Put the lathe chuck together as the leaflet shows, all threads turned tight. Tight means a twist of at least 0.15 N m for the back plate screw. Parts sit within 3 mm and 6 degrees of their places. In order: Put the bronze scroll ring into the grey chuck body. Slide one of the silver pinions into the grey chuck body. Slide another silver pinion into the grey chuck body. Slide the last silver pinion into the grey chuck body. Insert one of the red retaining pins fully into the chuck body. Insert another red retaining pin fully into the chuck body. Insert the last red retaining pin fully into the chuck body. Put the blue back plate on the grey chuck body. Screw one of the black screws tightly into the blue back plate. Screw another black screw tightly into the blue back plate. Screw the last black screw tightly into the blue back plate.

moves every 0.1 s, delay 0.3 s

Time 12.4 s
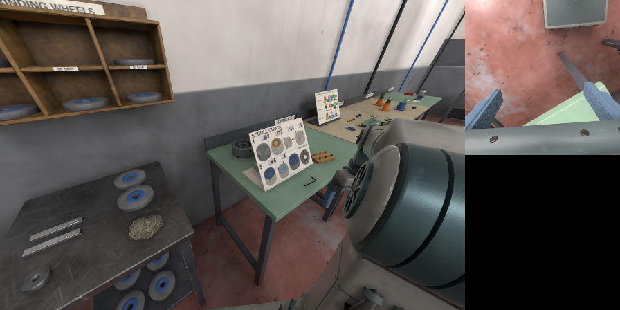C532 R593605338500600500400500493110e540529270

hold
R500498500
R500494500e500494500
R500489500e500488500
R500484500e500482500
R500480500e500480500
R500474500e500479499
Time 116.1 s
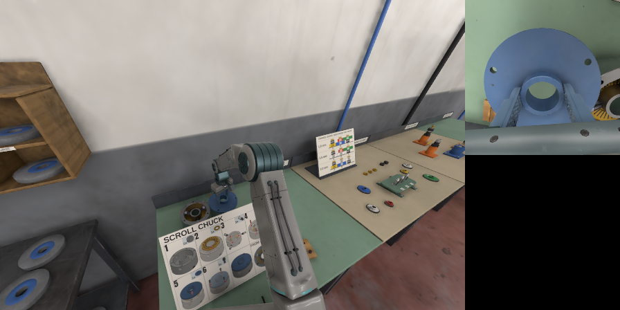C532 R486668399500600500422500437054e520561334

R487507496500508500500
R495509498500503500500
R500503499
R500497499
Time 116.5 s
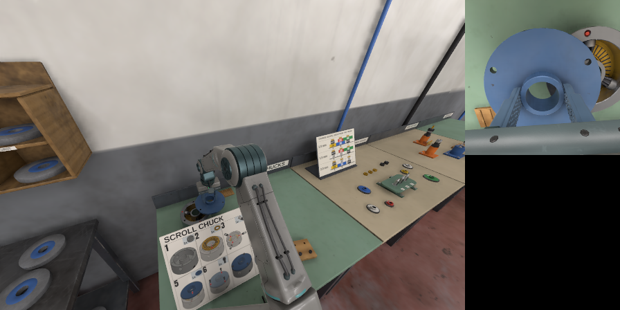C532 R471667396500600500407500463054e509561331

hold
hold
hold
hold
R501494499
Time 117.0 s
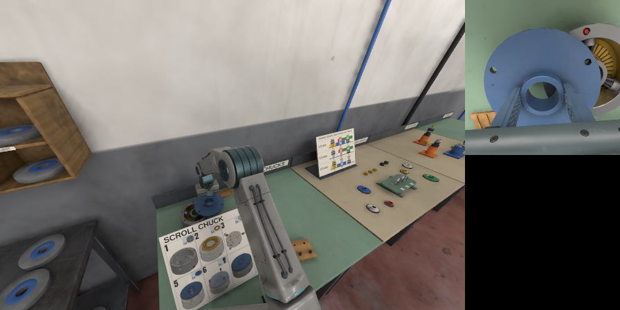C532 R471670396500600500407500464054e507563332

R501493498
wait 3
R495495497
R488495494
R476496490
R468497487
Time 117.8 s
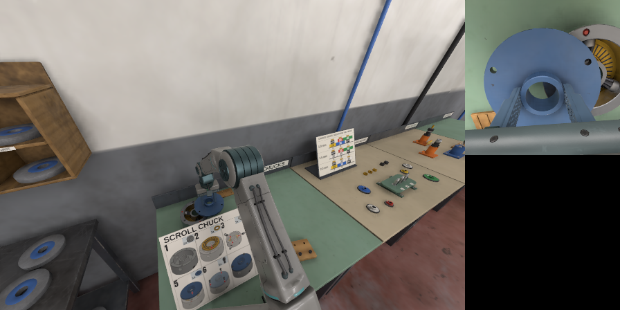C532 R471670395500600500407500464054e507562331

R466497486
R469498487
R479502492
R490507496
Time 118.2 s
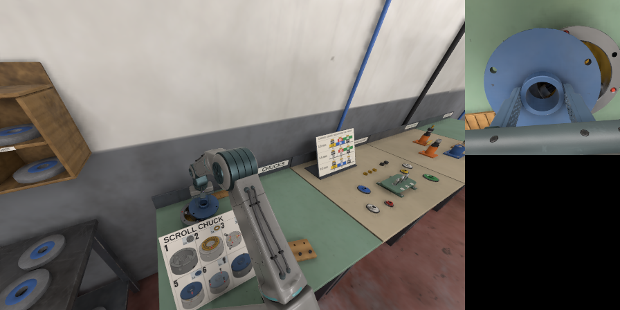C532 R462670392500600500407500464054e503564330

R499507499
R501503499
R501499498
hold
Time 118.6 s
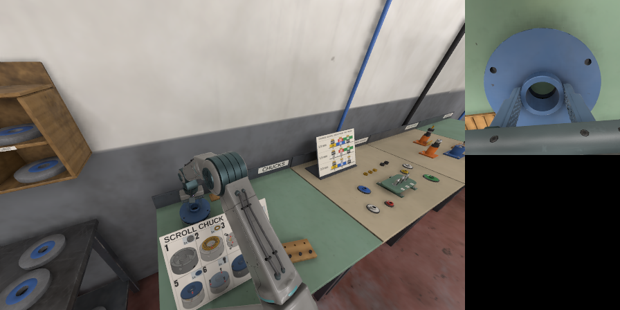C532 R452674389500600500407500464054e497567330

R501495499500501500500
hold
hold
R500500499500500500516
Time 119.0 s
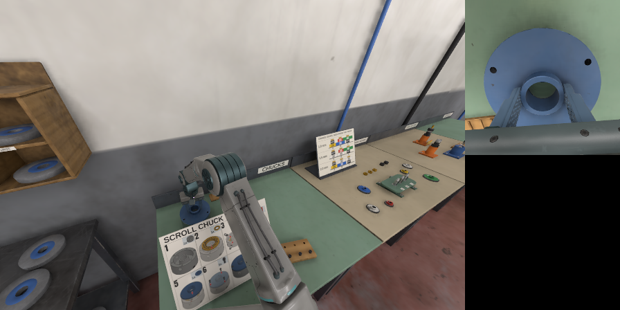C532 R452676388500600500407500464054e497568331

hold
R501501499
hold
hold
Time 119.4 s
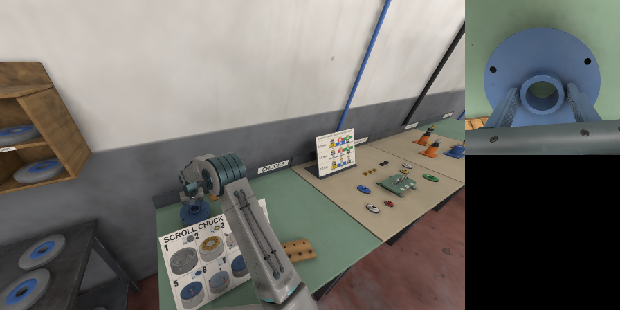C532 R452676389500600500406500465070e496568331

hold
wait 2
R500500500
hold
R500500501
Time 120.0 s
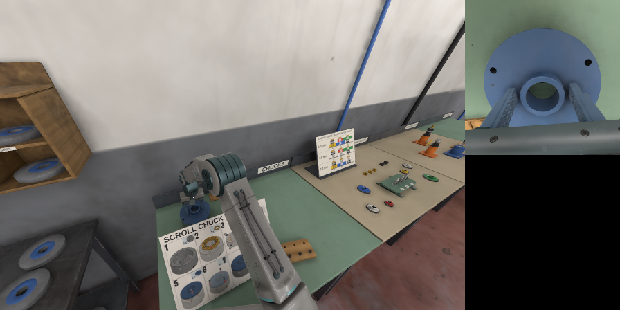C532 R452676389500600500406500465070e496568331

hold
R500500500
hold
R500496500
R500490500
R502480500
R505469500500499500500
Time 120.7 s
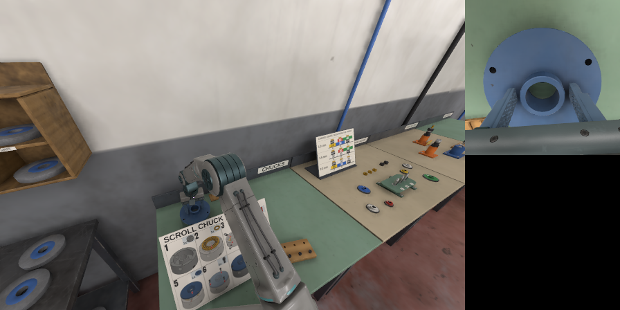C532 R452676389500600500406500465070e496568331

R514468501500496500460
R528476502500493500460
R543489505500490500469
R555498507500487500500
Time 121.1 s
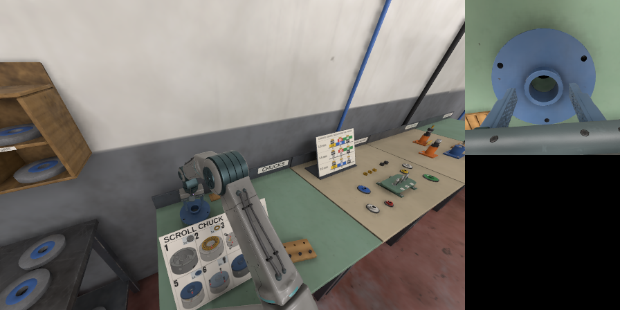C532 R453669389500600500407500464070e498564329

R562503507500485500500
R564505506500485500500
R564505506500485500500
R564505507500484500500
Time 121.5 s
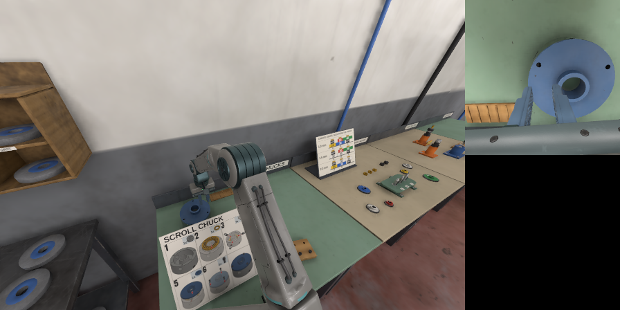C532 R472663391500600501414500449026e513556328

R564505507500484499500
R564505507499485499500
R563505507500485500500
R564505507500484500500
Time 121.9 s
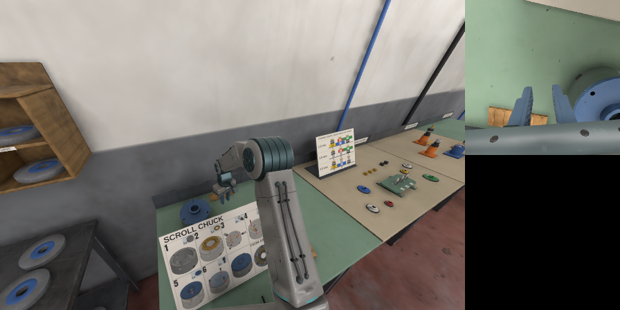C532 R496665393499600501426500433026e524553328

R565505506500484500500
R564505505500484500500
R563506501500483500500
R562506492500481500500
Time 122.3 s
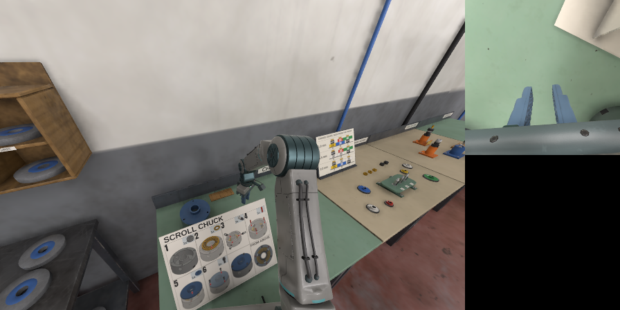C532 R523667396500600501443500418026e539553329

R557506478500480499500
R547506463500479499500
R533506451500479500500
R519506442500481500500
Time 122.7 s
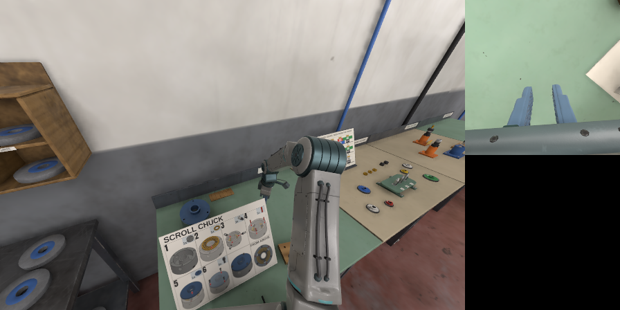C532 R550669396500600500465500406026e554555329

R509506437500482500500
R502505436500483500500
R501504436500485500500
R500504438500486500500
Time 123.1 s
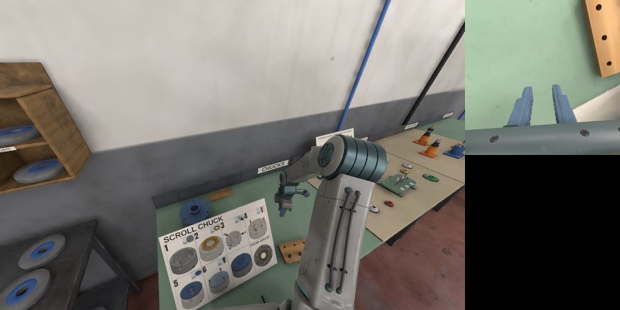C532 R565673374500600500497500400026e564546314

R500508446499487500500
R500513458499490500500
R500515473499493500500
R500515487
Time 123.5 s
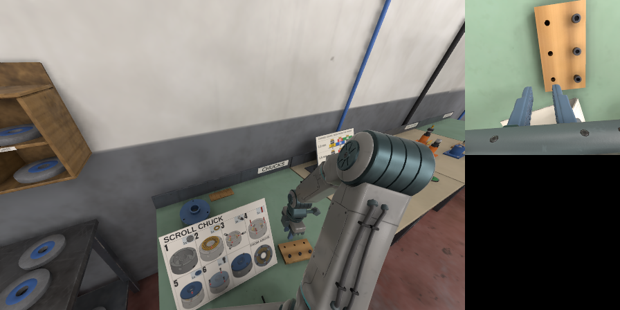C532 R566674350500600501517501402026e564541304

R500512496500499500500
hold
hold
R500500500
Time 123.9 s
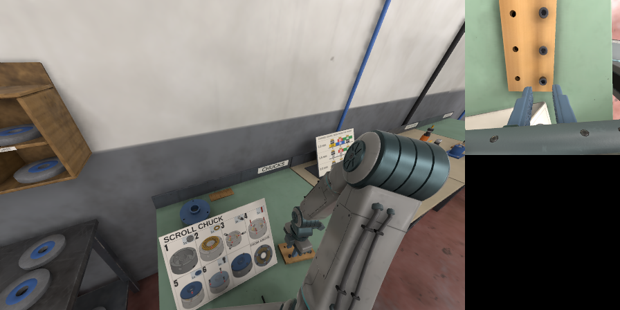C532 R566680338500600500528500404026e564541303

hold
R500502500
R500505500
R500511500
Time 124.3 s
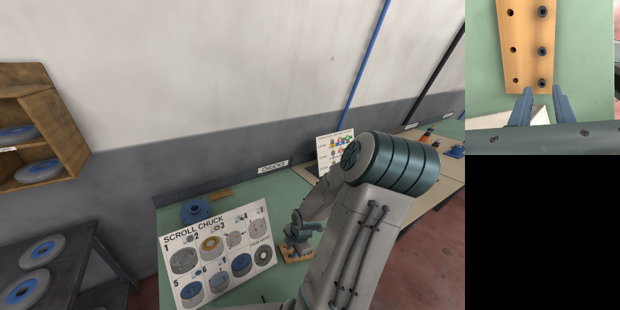C532 R566682338500600501528501404026e565541305

R500517501
R500517500
R500513500
R500508500
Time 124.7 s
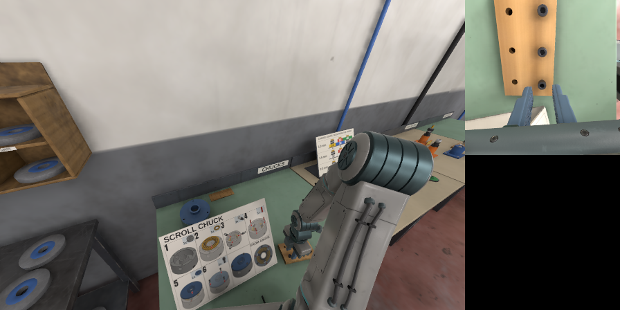C532 R566685338500600501528500404026e565544310

hold
hold
hold
R500499500500500500474
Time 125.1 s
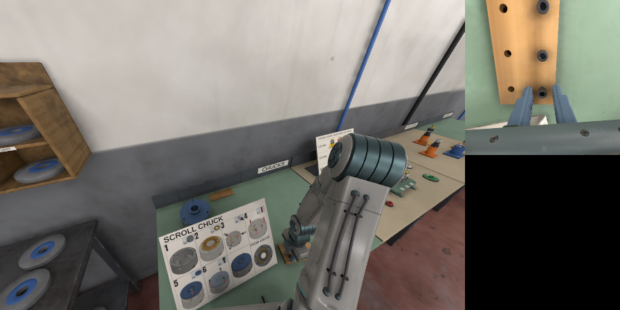C532 R566690338500600500528500404026e565546314

hold
R500500500
hold
hold
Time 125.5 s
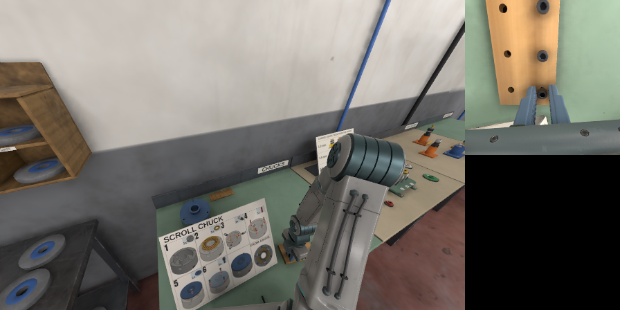C532 R566690338500600500528500404012e565547314

hold
R500493500
R500485500
R500472502500499500500
R499464508500497500500
R498467520500492500500
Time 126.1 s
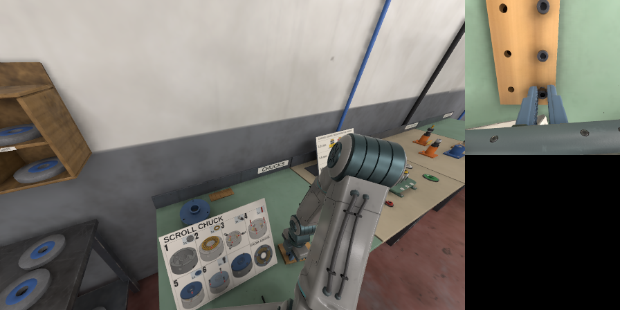C532 R566688338500600500528500404012e565545310

R496477534500486500500
R494487550499481500500
R493492560500477500500
R492495565500474500500
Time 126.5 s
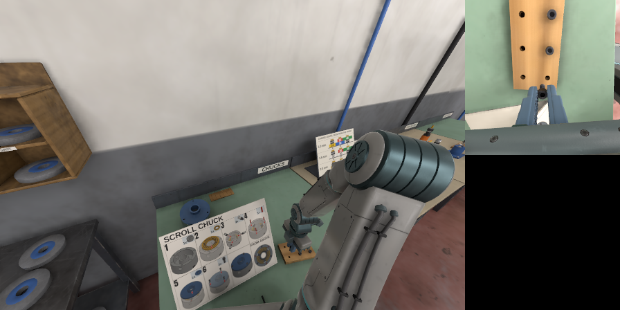C532 R566676342501600501533501406012e564540301

R490495565500474501500
R484495563501472500500
R475494559501469500500
R461493548501467500500
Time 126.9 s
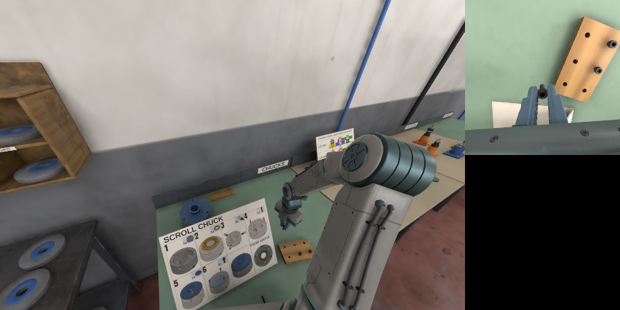C532 R563672365501600500562500421012e569545309

R449493536501466500500
R441494519501468500500
R436494505500470500500
R435494496500472500500
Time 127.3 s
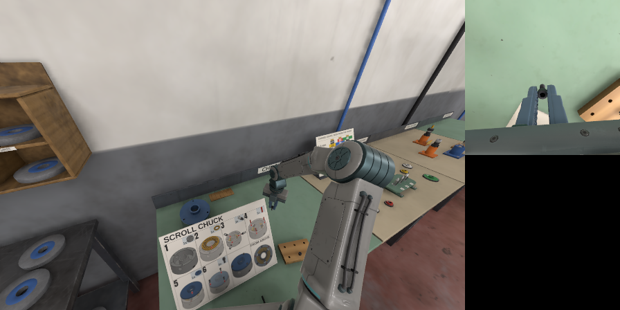C532 R552669389500600500589500455012e571556323

R435495492500474500500
R434495491500475501500
R435495491500475501500
R435495491500474501500
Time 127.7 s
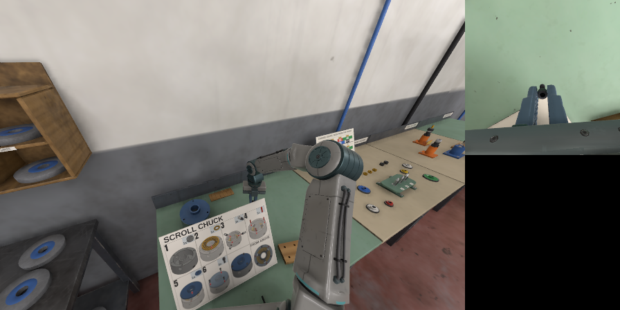C532 R526666394501600500600499499012e562559331

R436495491500474500500
R437495492500476500500
R442496492500478500500
R453502494500482500500
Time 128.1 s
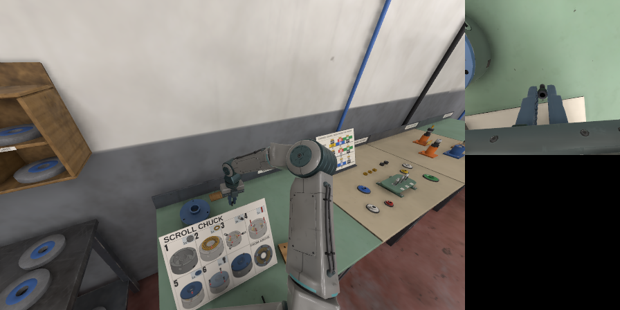C532 R498664390500600500593500536012e551561336

R466508495500486501500
R482512498500492501500
R493514499
R499509500
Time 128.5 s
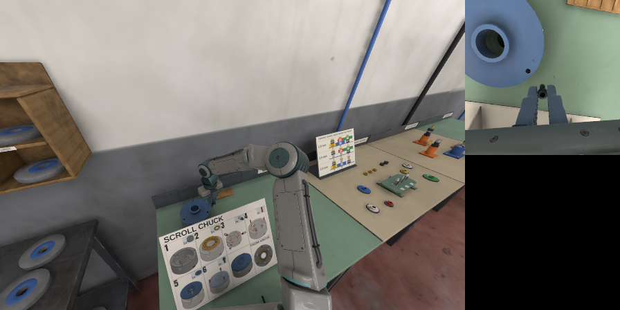C532 R474663387500600500577499564012e539566342

hold
R501500500
hold
R500500500500499500500
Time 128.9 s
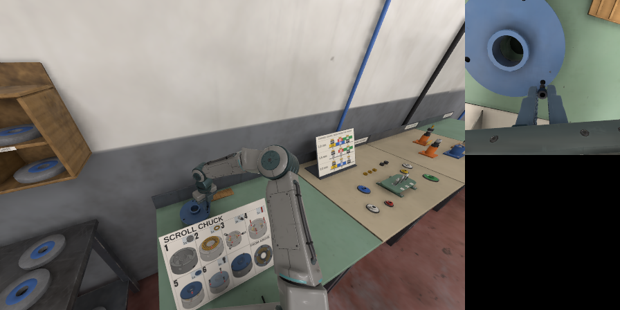C532 R469668386500600500572500569012e536570344

R500503500500496500500
R500506500500493500500
R500509500500492500500
R500511500500493500500
R500511499
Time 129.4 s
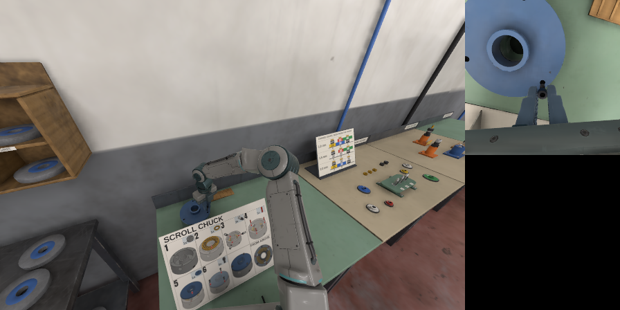C532 R469669386500600500571500571012e536570344

R500511499
R500509500
R500508500
R500505500
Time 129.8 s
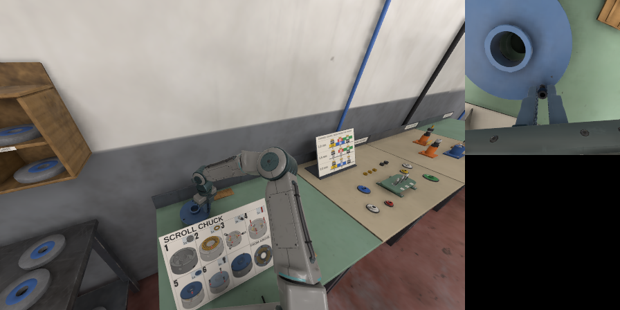C532 R469673386500600500564500577012e536573346

hold
R500501500
hold
R500501500500501500500
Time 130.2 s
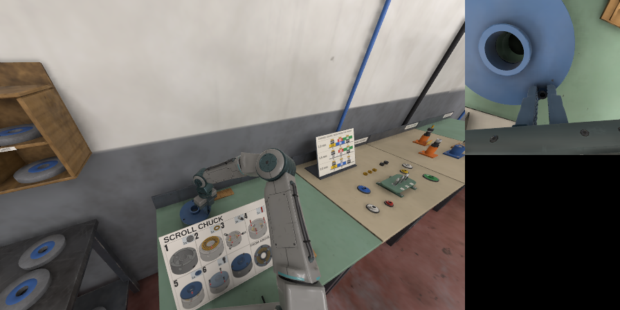C532 R469676386500600500564500577012e535574347

R500501500500509500500
R500501500500520500500
R500501500500537500500
R500501500500551500500
R500501500500559500500e486489492
R500501500500561500500
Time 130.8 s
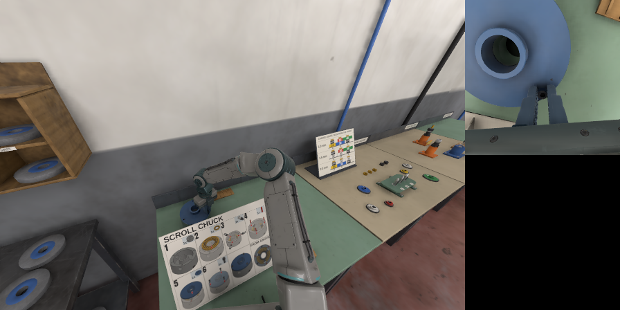C532 R469676386500600500574500567012e534573346

R500501500500561500500
R500501500500560499500
R500501500500561499500
R500501500500561500500
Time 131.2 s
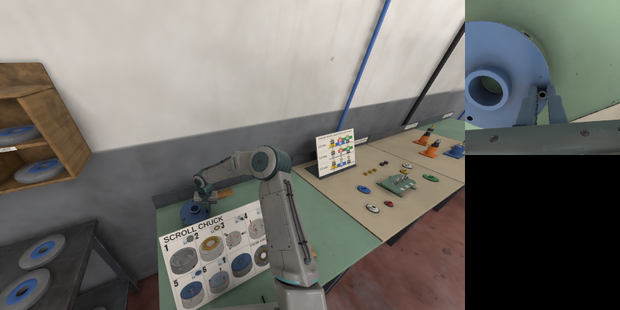C532 R469676386499600500600501494012e528569343

R500501500500561500500
R500501500500561500500
R500501500500561500500
R500501500500560500500
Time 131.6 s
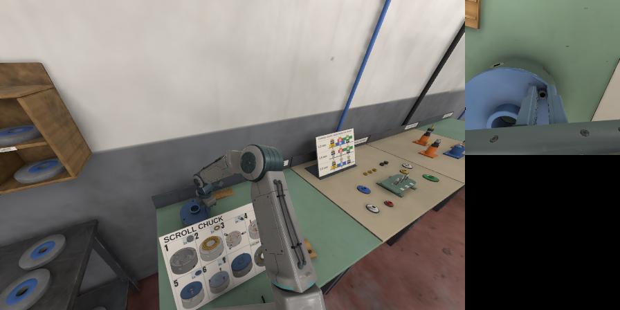C532 R469676386500600501558501419012e521564338

R500501500500560500500
R500501500500561500500
R500501500500561500500
R500501500500561500500
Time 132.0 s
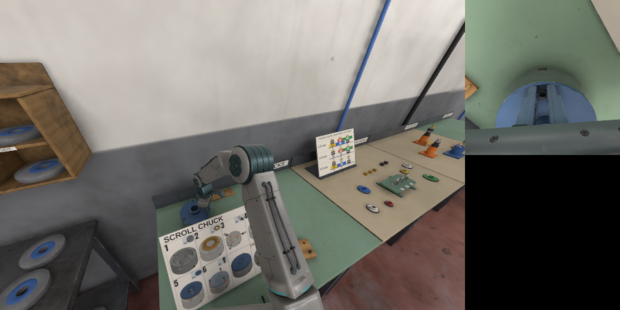C532 R469676386500600501474501403012e513562334

R500501500500561500500
R500501500500561500500
R500501500500561500500
R500501500500560500500
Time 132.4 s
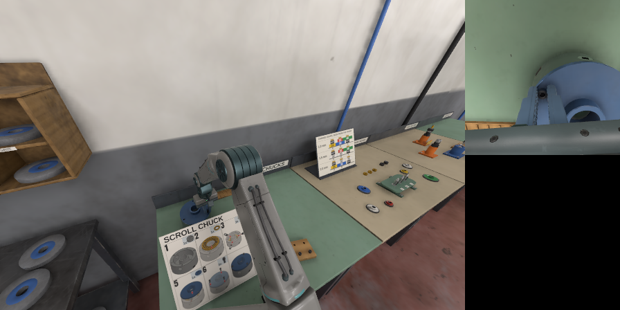C532 R469676386500600501405500469012e503561328

R500501500500560501500
R500501500500561500500
R500501500500561500500
R500501500500561500500
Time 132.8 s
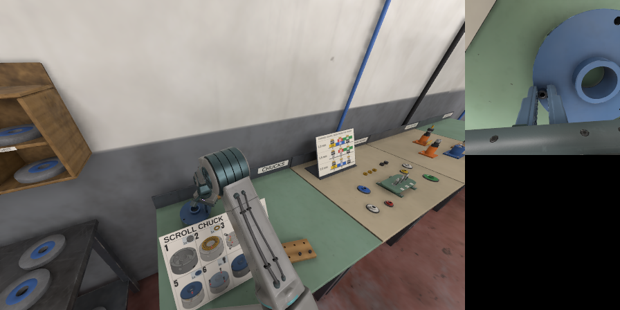C532 R469676386500600500411500545012e497561325

R500501500500561500500
R500501500500560500500
R500501500500560500500
R500501500500561500500
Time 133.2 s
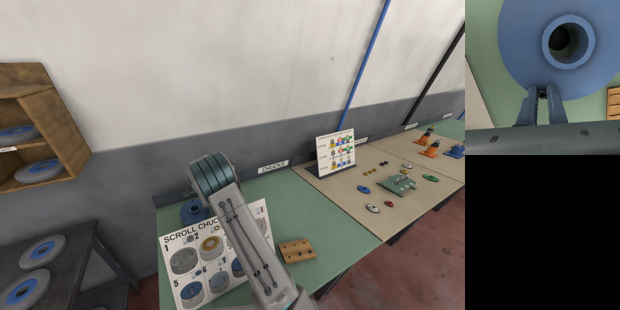C532 R469676386500600500489500599012e487563319

R500500500500560499500
R500500500500556499500
R500500500500544500500
R500500500501530500500
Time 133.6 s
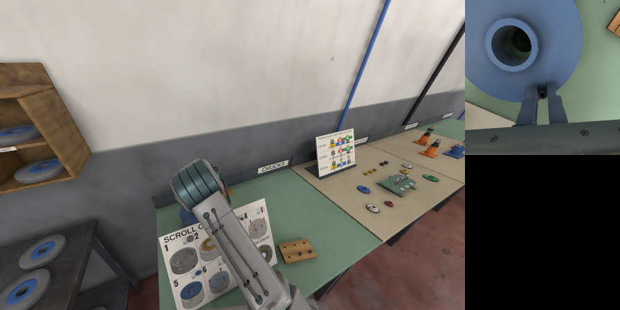C532 R469677386499600500562500579012e482565316

R500500500500515500500e492505496
R500500500500505500500
hold
hold
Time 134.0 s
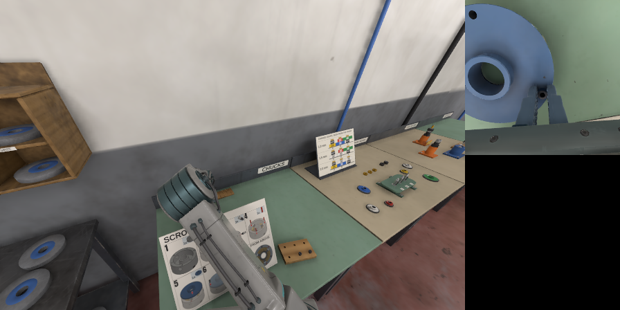C532 R469677386500600500597500525012e476568313

R500500500500500500510
R500500500500500500509
hold
R501500500
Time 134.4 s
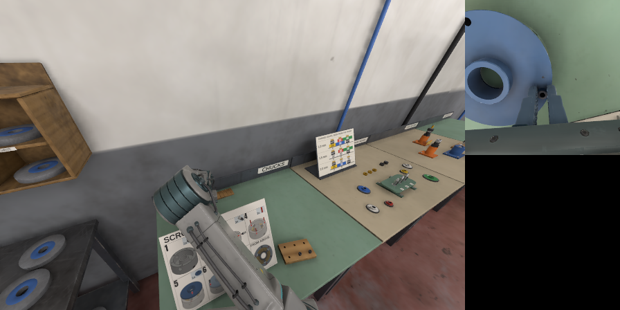C532 R469677386500600500598500521012e475569312

R501500500500495500500
R501500500500486500500
R500500500500472500500
R500500500500456500500
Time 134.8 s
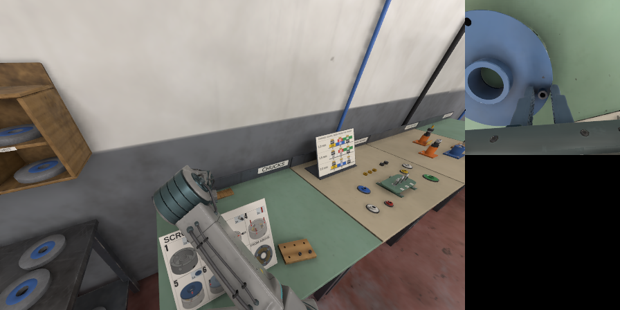C532 R469677386500600500598500521021e475569312

R500500500500445500500
R501500500500440500500
R501500500500439500500
R500500500500439500500
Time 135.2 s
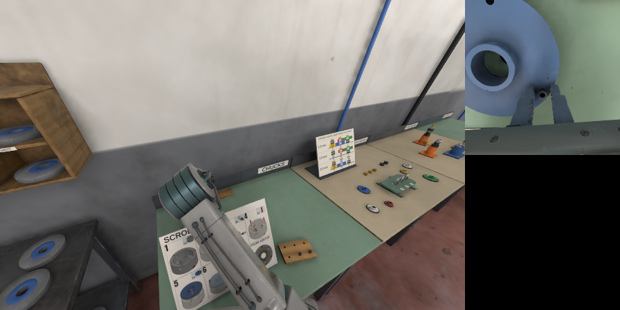C532 R469677386500600500583500556021e478567314

R500499500500439500500
R500499500500440500500
R500499500500440500500
R500500500500439500500
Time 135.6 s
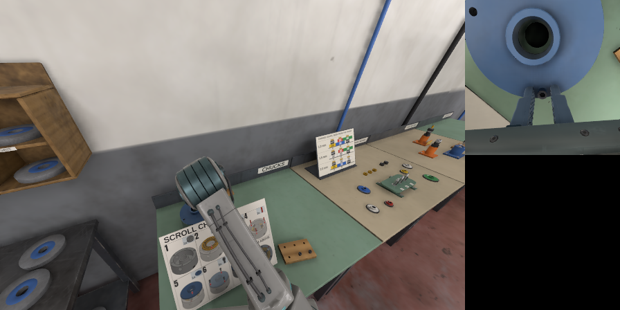C532 R469677386500600500498500600021e488563320

R500500500500439500500
R501500500499440500500
R501500500499440500500
R500500500500439500500
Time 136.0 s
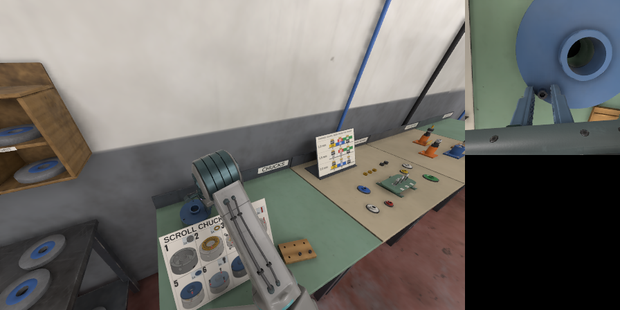C532 R469677386500600501429499570021e494561323

R500500500500439500500
R500500499500439500500
R500500500500440500500
R500500500500440500500
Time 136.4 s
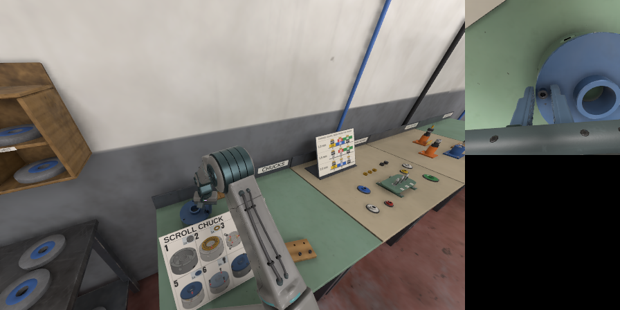C532 R469677386500600500401500489021e502561327

R500500500500439500500
R500500500500439500500
R500500500500440500500
R500500500500440500500
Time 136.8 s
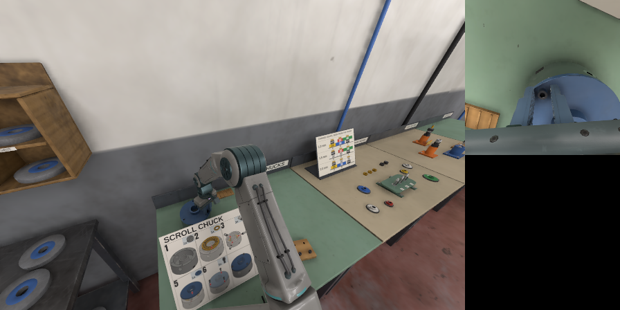C532 R469677386500600501445500416021e509561332

R501500500500439500500
R501500500500439500500
R500500499500440500500
R499500500500440500500
